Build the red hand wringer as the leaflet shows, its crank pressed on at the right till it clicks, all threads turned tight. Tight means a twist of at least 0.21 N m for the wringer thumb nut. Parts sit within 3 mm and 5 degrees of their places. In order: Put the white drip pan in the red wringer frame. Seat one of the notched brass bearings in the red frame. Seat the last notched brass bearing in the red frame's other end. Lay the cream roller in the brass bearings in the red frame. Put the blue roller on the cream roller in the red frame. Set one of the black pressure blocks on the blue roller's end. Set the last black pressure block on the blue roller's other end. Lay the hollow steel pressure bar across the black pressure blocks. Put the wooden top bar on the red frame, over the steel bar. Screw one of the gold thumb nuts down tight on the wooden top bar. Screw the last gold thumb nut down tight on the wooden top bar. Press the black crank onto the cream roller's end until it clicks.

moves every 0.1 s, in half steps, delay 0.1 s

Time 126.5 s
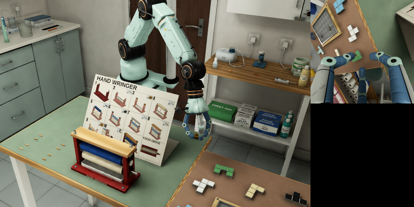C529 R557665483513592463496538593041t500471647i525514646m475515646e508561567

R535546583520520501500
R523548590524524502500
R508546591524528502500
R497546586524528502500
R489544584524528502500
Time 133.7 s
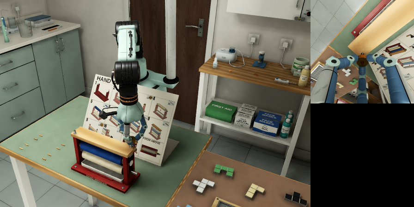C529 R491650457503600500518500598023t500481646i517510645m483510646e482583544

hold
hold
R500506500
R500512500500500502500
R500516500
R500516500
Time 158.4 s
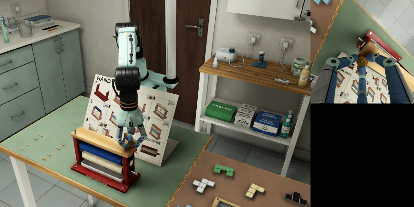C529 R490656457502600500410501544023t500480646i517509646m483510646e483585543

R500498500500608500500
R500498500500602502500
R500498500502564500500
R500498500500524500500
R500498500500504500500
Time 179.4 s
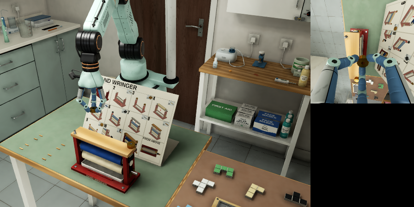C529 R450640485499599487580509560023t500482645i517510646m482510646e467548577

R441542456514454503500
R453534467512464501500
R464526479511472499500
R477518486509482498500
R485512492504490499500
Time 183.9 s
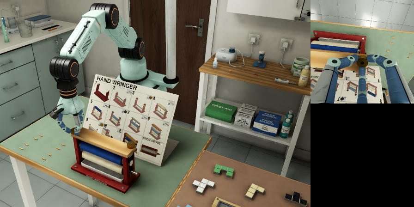C529 R435656475501600499447501585023t500481646i516511646m482510646e457569556

R498500500502600500500
R498500500500562500500
R498500500500522500500
hold
hold
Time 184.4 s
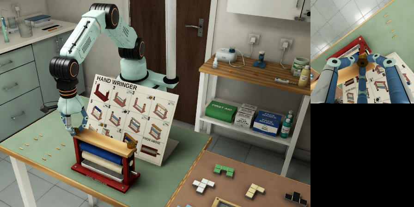C529 R435656475501600500503500600023t500482646i516511646m482511646e457569556

R500498500500502500500t500505498i492496497m508495497
R502496500500506500500t500499500i499500500m501500500
Rt500498500i502501500m498501500
Rt500496500i503502500m496502500
hold
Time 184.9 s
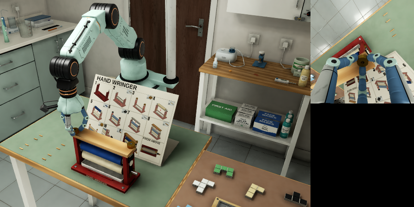C529 R435655475501600500506500600027t500479646i519512647m481512646e457569556

R500500500500492500500m498501500
R500500500500454500500t500498500i501500500m500499500
R500500500500414500500t500498500i501500500m500499500
R500500500500394500500i501500500
R500500500500390500500i501500500
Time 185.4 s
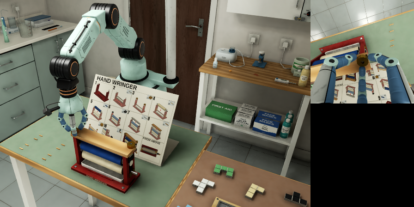C529 R435655475501600500463500593033t500476646i521513647m479512646e457569556

R500500500498390500500m500501500
R500500500498390500500i501500500
R500500502500390500500
R500500500500390500500
R500500500500392500500
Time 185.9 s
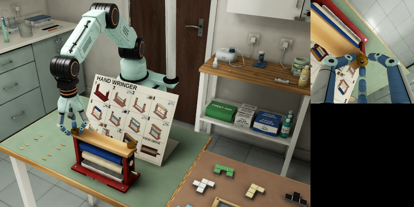C529 R435655476500600500401500514034t500475646i522513647m479513646e457569556

R500500500500390500500
R500500500500390500500
R500500500500392500500
R500500500500392498500
R500500500500392498500
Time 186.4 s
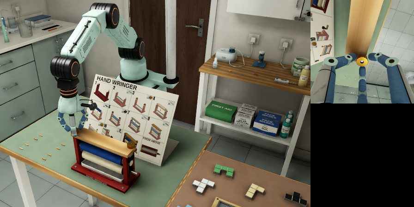C529 R435655476500600500437500422034t500475646i522513647m479513646e457569556

R500500500500390500500
R500500500498388500500
R500500500498390500500
R500500500500392500500
R500500500500390500500
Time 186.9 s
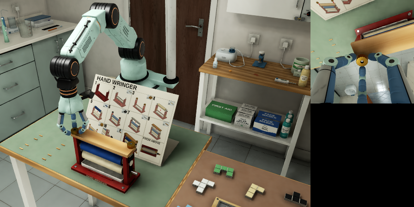C529 R435655476501600499535499406034t500475646i522513647m479513646e457569556

R500500500500390500500
R500500500500392500500
R500500500500392500500
R500500500500392500500
R500500500500390500500
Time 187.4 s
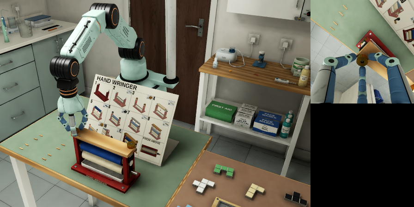C529 R435655475501600500599499483034t500475646i522513647m479513646e457569556

R500500500498392500500
R500500500498390500500
R500500500500390500500
R500500500500398500500t500505500i495497500m504497500
R500500500500440500500m508495500
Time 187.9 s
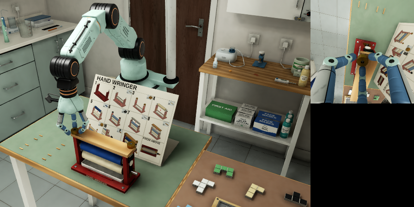C529 R435655475501600500565500576034t500475646i522513647m479513646e457569556

R500500500500492500500t500505500i495497500m503497500
R500500500500546500500t500505500i499499499m501499500
R500500500500588500500t500503499i495497498m504498498
R500500500500604500500t500506497i489495495m509495496
R500500500500608500500t500510495i484492493m514491493
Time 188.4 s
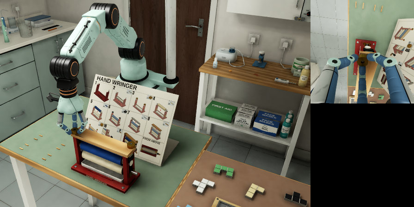C529 R435655475501600500584500555025t500480647i519510647m483511647e457569556

R500500500500608500500i484493492
R500500500502608500500
R500500500502610500500i485494493
R500498498500610500500m513493493
R500498500500610500500
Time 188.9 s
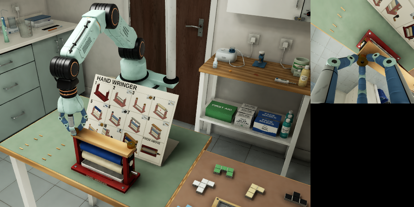C529 R435655476501600500590499457023t500481646i518509646m483509646e457569556

R500500500500610500500
R500498498500608500500
R500498498500608500500
R500498498500610500500
R500498498500608500500
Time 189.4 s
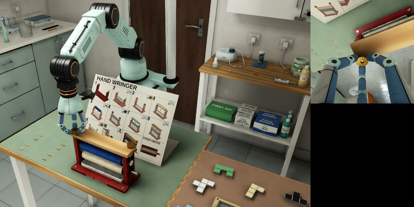C529 R435655476501600500509500400023t500480646i518509646m484509646e457569556

R500498498500610500500
R500498498500608500500
R500498498500608500500
R500498498500610500500
R500498498500610500500
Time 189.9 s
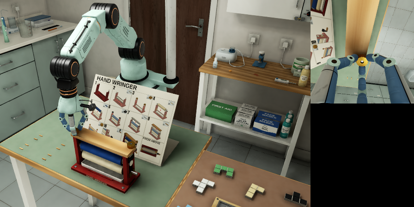C529 R435655476501600500419500441023t500480646i517509646m483509646e457569556

R500498498500608500500
R500498498500608500500
R500498498500610500500
R500498498500608500500
R500498498500608500500
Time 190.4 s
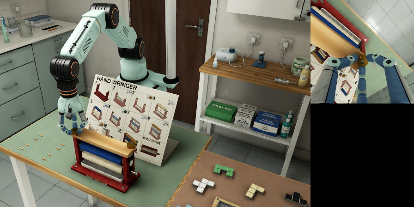C529 R435655476501600500408501540023t500481646i517510646m483510646e457569556

R498498500500608500500
R498498500500608500500
R500498500502608500500
R500498500502602500500
R500498500500564502500
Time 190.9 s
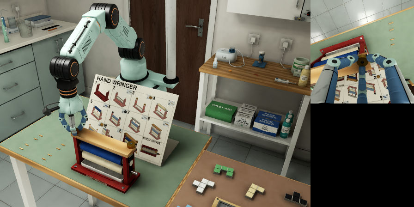C529 R435655476501600500486500599023t500481646i517510646m483510646e457569556

hold
Rt500506497i491496496m510495496
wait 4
R498496500
hold
hold
R500498500500504500500t500505498i492497497m508496496
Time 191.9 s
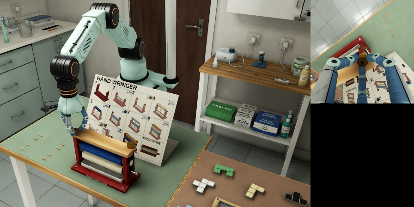C529 R435655475500600500504500600023t500481646i517510647m482510647e457569556

R500498500500506500500t500502499i497499499m503499499
R500498500500504500500t500499500i501501500m499500500
Rt500497500i503502500m497501500
R500500500t500496500i503502500m496502500
R500500500500492500500
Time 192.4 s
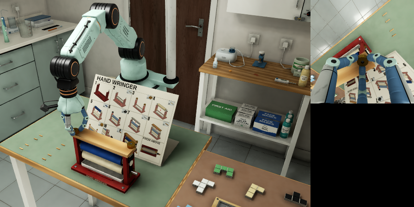C529 R435655475500600500507500600027t500479646i519511647m481511647e457569556

R500502500500454500500t500498500i502501500
R500500500500414500500
R500500500500394500500t500499501
R500500500500390500500
R500500500500390500500t500499500
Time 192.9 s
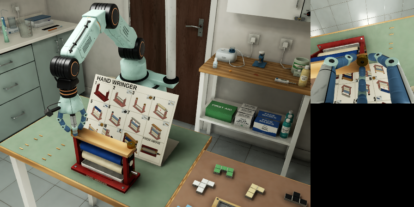C529 R435655475500600500455500589034t500476646i521513647m478513647e457569556

R500500500500392498500
R500500500500390498500
R500500500500390500500
R500500500498392500500
R500500500498390500500
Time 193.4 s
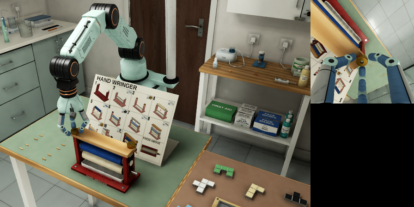C529 R435655475500600500400500505034t500475646i521513647m478513647e457569556

R500500502500388500500
R500500500500390500500
R500500500500392500500
R500500500500392500500
R500500500500390500500
